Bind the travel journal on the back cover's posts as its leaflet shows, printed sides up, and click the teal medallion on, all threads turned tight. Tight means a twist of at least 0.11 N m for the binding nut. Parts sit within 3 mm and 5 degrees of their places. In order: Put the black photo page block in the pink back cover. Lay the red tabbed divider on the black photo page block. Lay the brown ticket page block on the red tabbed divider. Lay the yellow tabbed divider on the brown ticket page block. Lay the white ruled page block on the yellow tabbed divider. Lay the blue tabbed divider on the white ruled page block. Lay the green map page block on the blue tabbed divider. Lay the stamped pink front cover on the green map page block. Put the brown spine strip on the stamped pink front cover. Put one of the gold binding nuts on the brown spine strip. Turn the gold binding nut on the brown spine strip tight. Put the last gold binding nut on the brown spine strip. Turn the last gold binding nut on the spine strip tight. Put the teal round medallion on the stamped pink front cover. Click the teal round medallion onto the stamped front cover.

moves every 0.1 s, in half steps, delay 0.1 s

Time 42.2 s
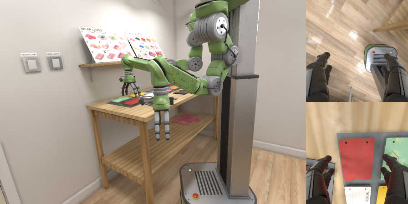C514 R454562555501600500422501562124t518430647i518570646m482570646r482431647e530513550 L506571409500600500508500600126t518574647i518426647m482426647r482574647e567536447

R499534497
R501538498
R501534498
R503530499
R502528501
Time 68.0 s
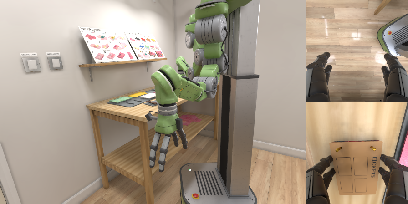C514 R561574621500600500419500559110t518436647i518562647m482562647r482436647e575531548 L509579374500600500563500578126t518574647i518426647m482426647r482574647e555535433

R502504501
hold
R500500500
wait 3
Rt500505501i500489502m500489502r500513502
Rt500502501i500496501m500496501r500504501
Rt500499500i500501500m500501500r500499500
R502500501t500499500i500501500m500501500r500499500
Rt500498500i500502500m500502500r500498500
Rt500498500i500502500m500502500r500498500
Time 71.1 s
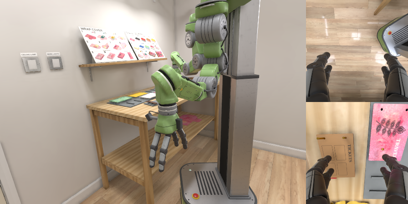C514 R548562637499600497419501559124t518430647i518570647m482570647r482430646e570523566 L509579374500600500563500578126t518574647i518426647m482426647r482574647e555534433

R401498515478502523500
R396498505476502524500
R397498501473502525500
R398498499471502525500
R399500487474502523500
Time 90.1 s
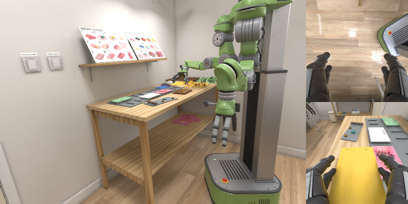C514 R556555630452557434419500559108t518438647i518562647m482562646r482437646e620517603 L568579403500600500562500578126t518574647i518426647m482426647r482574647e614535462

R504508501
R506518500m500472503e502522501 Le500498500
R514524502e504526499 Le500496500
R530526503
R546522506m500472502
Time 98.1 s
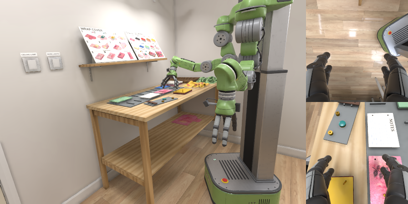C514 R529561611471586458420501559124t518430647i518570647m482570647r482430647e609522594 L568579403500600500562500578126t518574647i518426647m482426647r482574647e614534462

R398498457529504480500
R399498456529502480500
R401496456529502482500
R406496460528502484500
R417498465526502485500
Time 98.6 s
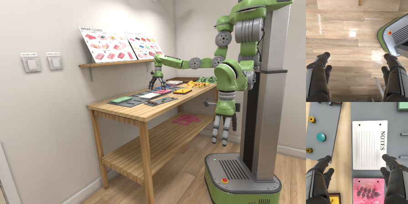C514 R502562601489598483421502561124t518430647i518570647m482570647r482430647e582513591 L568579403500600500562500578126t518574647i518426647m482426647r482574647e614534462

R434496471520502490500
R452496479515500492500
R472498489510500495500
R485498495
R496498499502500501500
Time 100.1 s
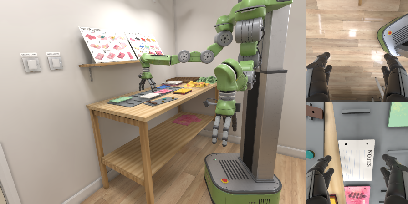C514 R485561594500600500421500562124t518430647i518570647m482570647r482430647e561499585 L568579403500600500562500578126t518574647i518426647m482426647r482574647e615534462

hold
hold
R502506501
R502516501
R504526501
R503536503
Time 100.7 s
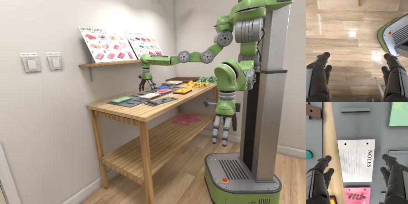C514 R485563594500600500421500562124t518430647i518570647m482570647r482430647e561500585 L568579403500600500562500578126t518574647i518426647m482426647r482574647e615534462

R501540503
R502540501
R502530501
R502520501
R502508501
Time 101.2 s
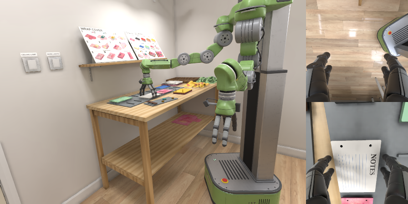C514 R485574594501600500422501562124t518430647i518570647m482570647r482430647e561504585 L568579403500600500562500578126t518574647i518426647m482426647r482574647e615534462

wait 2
Rt500503500i500498500m500498500r500502500
Rt500505500i500496500m500496500r500504500
Ri500496500m500496500r500504500
Rt500503500i500496500m500496500r500504500
Rt500502500i500496500m500496500r500504500
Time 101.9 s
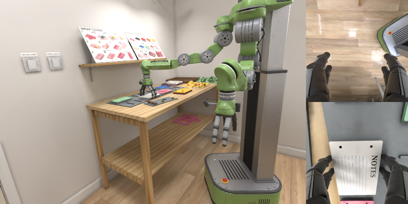C514 R485575594500600500421500562116t518434647i518566647m482566647r482434647e561505585 L568579403500600500562500578126t518574647i518426647m482426647r482574647e615534462

Rt500502500
Rt500499500i500499500m500499500r500501500
Rt500506501i500489502m500489502r500511502
Rt500514502i500478503m500478503r500523503
Rt500519502i500470502m500470502r500531502
hold
Ri500472502m500473502r500529502
Rt500516502i500474502m500474502r500527502
Rt500515502i500476502m500476502r500525502
Rt500513502i500478502m500478502r500523502
Rt500512502i500480502m500480502r500521503
Rt500511502i500481502m500481502r500520503
R502496501t500510502i500482502m500482502r500519503
R502490501i500483502m500483502
R504482501
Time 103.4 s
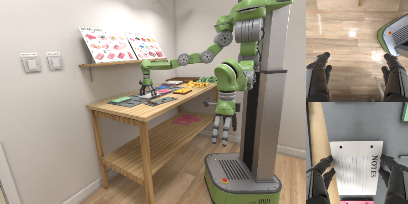C514 R485575594500600500421500562110t518436647i518562647m482562647r482436647e561505585 L568579403500600500562500578126t518574647i518426647m482426647r482574647e615534462

R504474499t500511502i500482502m500482502r500521502
R504466499
R502462501t500512502i500480502m500481502r500522502
R504464501
R504468501
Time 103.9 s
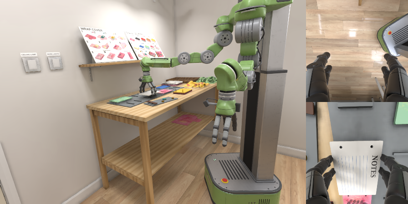C514 R485568594500600500421500562110t518436647i518562647m482562647r482436647e561502585 L568579403500600500562500578126t518574647i518426647m482426647r482574647e615534462

R504480501
R502488501
R502494501
hold
hold
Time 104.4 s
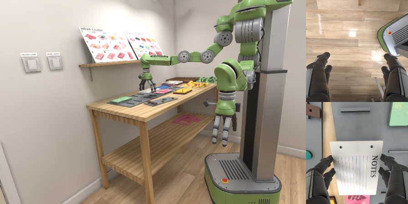C514 R485563594500600500421500562110t518436647i518562647m482562647r482436647e561500585 L568579403500600500562500578126t518574647i518426647m482426647r482574647e615534462

R510496482
R517494459
R524492436
R529488421500498500500
R533488408
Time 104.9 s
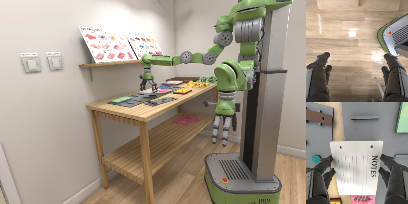C514 R488562584500600500421500562110t518436647i518562647m482562647r482436647e565501581 L568579403500600500562500578126t518574647i518426647m482426647r482574647e615534462

R535488402501498498500
R537490396
R537488396499496497500
R539488397i500481502r500521502
R537488396
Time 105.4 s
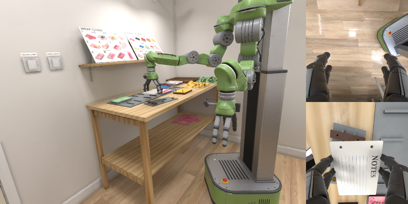C514 R497559557500600500420500560110t518436647i518562647m482562647r482436647e573502569 L568579403500600500562500578126t518574647i518426647m482426647r482574647e615534462

R537490396498498499500
R536488398498496499500
R536488406
R530488417
R525492434500498500500
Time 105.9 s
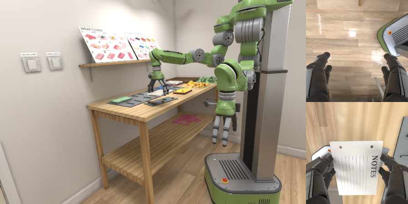C514 R506557530500600500419500558110t518436647i518562647m482562647r482436647e578500557 L568579403500600500562500578126t518574647i518426647m482426647r482574647e615534462

R518492451
R512496476
R506498495
R503498503498500499500
hold
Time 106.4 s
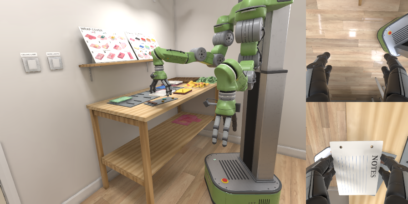C514 R509556521500600500418500558110t518436647i518562647m482562647r482436647e580498552 L568579403500600500562500578126t518574647i518426647m482426647r482574647e615534462

B500499500
R502498501 B498495500
B495488500
B492479500
B490470500
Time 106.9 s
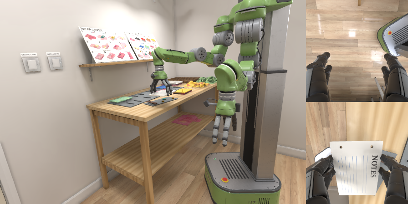C514 R510556523501600500418500558110t518436647i518562647m482562647r482436647e581498554 L569579406500600500562500578126t518574647i518426647m482426647r482574647e616534465

B487461500
B484454499
B482448499
B480444500
B479439500
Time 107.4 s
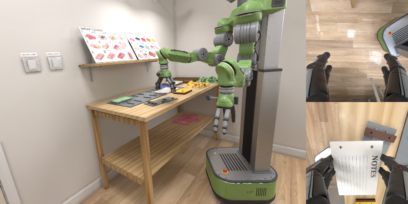C514 R520556547500600500418501558110t518436647i518562647m482562647r482436647e590498576 L579579430500600500562500578126t518574647i518426647m482426647r482574647e625534486

B477436500
B477434500
B477434499
B477434499
B478437500
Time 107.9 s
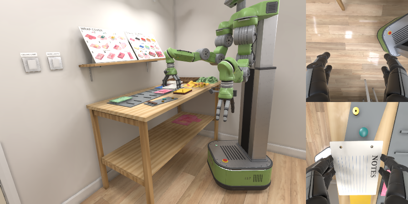C514 R535556581500600500419501558110t518436647i518562647m482562647r482436647e604498609 L594579464500600500562500578126t518574647i518426647m482426647r482574647e639534519

B479440500
B481445499
B482450499
B485457500
B487464500
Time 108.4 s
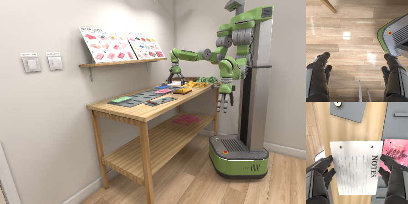C514 R548556611500600500419501558110t518436647i518562647m482562647r482436647e617498639 L607579493500600500563500578126t518574647i518426647m482426647r482574647e652534549

B490472500
B493481500
B497490500
hold
hold
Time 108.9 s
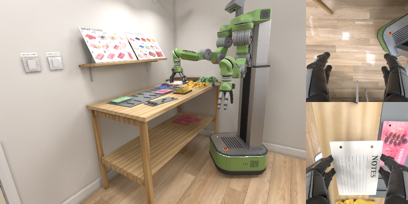C514 R553556622500600499419501558110t518436647i518562647m482562647r482436647e623498652 L611578504500600500563500578126t518574647i518426647m482426647r482574647e658534562

hold
hold
hold
R505496506500500500500
hold
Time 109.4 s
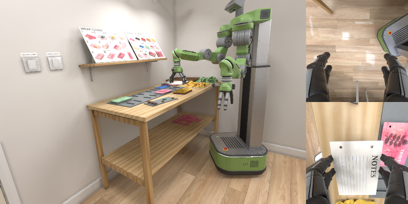C514 R553556621500600500419500558110t518436647i518562647m482562647r482436647e623498652 L611579503500600500563500578126t518574647i518426647m482426647r482574647e658534562

hold
hold
R502498501
R503500503
R503504503
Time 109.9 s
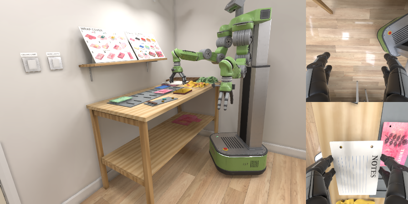C514 R553556621501600500419500558110t518436647i518562647m482562647r482436647e623498652 L611579503500600500563500578126t518574647i518426647m482426647r482574647e658534562

R506512502e502522501 Le498498499
R511522504e506538502 Le498496499
R523528507
R538528514
R545524518
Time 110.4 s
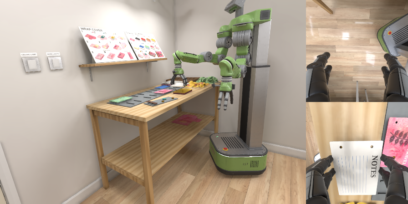C514 R556561622501600500419500558110t518436647i518562647m482562647r482436647e625504653 L611579503500600500563500578126t518574647i518426647m482426647r482574647e658534562

R543516518
R531508514500500500500
R518504508
R509502505
hold
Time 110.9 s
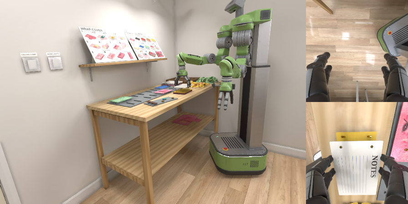C514 R564565625500600500419500558110t518436647i518562647m482562647r482436647e634509657 L611579503500600500563500578126t518574647i518426647m482426647r482574647e658534562

hold
hold
hold
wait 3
R497498495
R493500489
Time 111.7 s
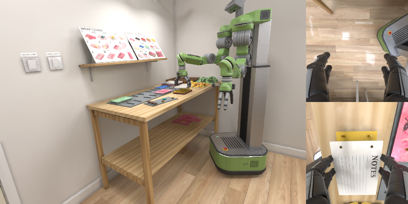C514 R564565626500600500419500558110t518436647i518562647m482562647r482436647e634509657 L611579503500600500563500578126t518574647i518426647m482426647r482574647e658534562

R492500487
R490500484
R492502487
R494502492
R497500497
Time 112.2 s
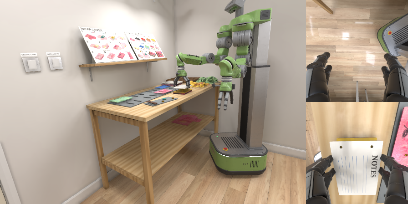C514 R561565622501600500419500558110t518436647i518562647m482562647r482436647e631508654 L611579503500600500563500578126t518574647i518426647m482426647r482574647e658534562

R500502500
R502502501
R502504501
R501504503
R501506503
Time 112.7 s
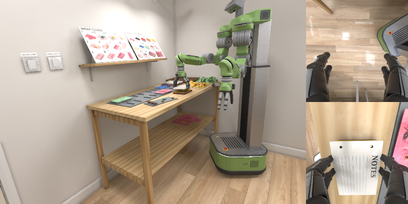C514 R560567621500600500419500558110t518436647i518562647m482562647r482436647e630508654 L611579503500600500563500578126t518574647i518426647m482426647r482574647e658534562

R501512503
R502518501
R504520501
R504518501
R501512503
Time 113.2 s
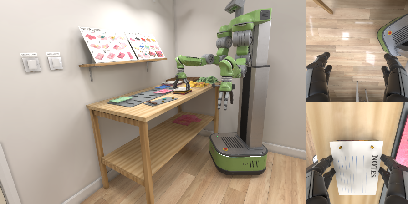C514 R560571621500600500419500558110t518436647i518562647m482562647r482436647e630510654 L611579503500600500563500578126t518574647i518426647m482426647r482574647e658534562

R501508503
hold
R504500501
hold
hold
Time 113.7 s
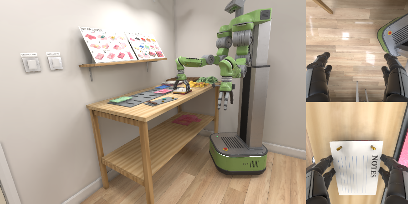C514 R560573621500600500419500558110t518436647i518562647m482562647r482436647e630511654 L611579503500600500563500578126t518574647i518426647m482426647r482574647e658534562

Rt500509501i500486502m500486502r500516502
Rt500503501i500495501m500495501r500505501
Rt500499500i500501500m500501500r500499500
Rt500499500i500501500m500501500r500499500
Rt500498500i500502500m500502500r500498500
Rt500498500i500502500m500502500r500498500
Rt500496500i500504500m500504500r500496500
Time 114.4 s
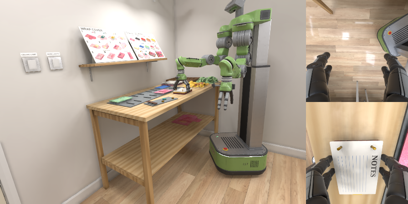C514 R560573621500600500419500558115t518434647i518565647m482565647r482434647e630511654 L611579503500600500563500578126t518574647i518426647m482426647r482574647e658534562

Ri500504500m500504500
Rm500503500
hold
Rm500501500
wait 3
R501496503
R501490503
R502480501
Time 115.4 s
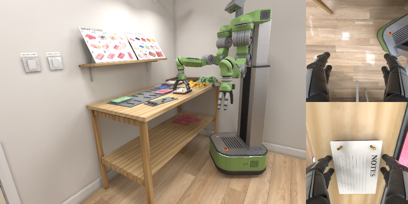C514 R560572621500600500419500558123t518430647i518569647m482570647r482430647e630511654 L611579503500600500563500578126t518574647i518426647m482426647r482574647e658534562

R501472503
R500460506
R496452513497500501500
R490462526489502509500
R488478538478502516500
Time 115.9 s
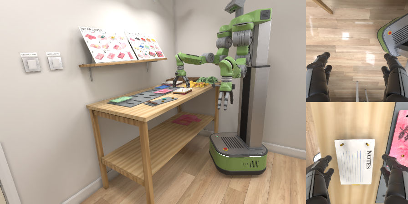C514 R559563623499600498419500558123t518430647i518569647m482570647r482430647e630507655 L611579503500600500563500578126t518574647i518426647m482426647r482574647e658534562

R485490548472502523500
R478494558471502525500
R469498572472502523500
R460500586473502521500
R455502597473502521500
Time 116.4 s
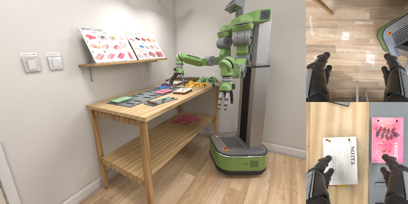C514 R552561637479594474420499560123t518430647i518569647m482570647r482430647e639515667 L611579503500600500563500578126t518574647i518426647m482426647r482574647e658534562

R454500601474502521500
R454500601475502519500
R454498601478502518500
R454500601480502517500
R454500601481502515500
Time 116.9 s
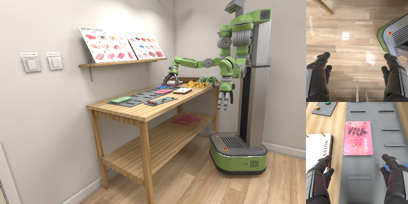C514 R539561663464581454421499561123t518430647i518569647m482570647r482430647e638520680 L611579503500600500563500578126t518574647i518426647m482426647r482574647e658534562

R454502601481502515500
R452500598483502515500
R457500591486502512500
R462498582488502511500
R471498564491502510500
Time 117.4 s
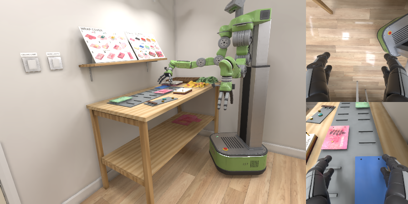C514 R525561689454567442421500562123t518430647i518569647m482570647r482430647e627517695 L611579504500600500563500578126t518574647i518426647m482426647r482574647e658534562

R479498548491502508500
R487500529
R493500517
R498498506499500502500
R502498501
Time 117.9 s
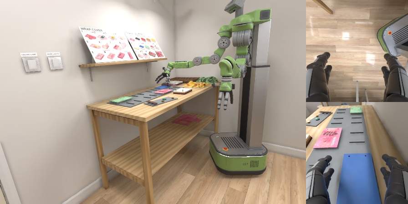C514 R520561699451562438422500562123t518430647i518569647m482570647r482430647e620514704 L611579504500600500563500578126t518574647i518426647m482426647r482574647e658534562

hold
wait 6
R503498499
hold
R501498498
hold
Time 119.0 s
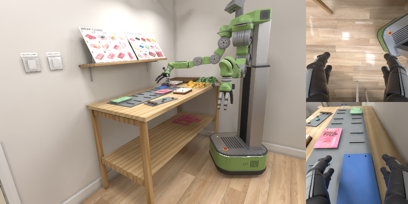C514 R521561698451561438422500562123t518430647i518569647m482570647r482430647e621514704 L611579504500600500563500578126t518574647i518426647m482426647r482574647e658534562

hold
R504506501
R504514501
R503524503
R501532503
